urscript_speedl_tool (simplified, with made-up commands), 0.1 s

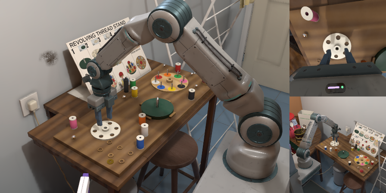R -153 729 968, 1 100 0, 61 -1 79, 44. Camera 1580, 0 54 84, 100 0 0

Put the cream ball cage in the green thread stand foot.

speedl(in_tool([-0.020, -0.010, 0.050, 0.00, 0.00, 0.00]), a=5)
rq_move(153)
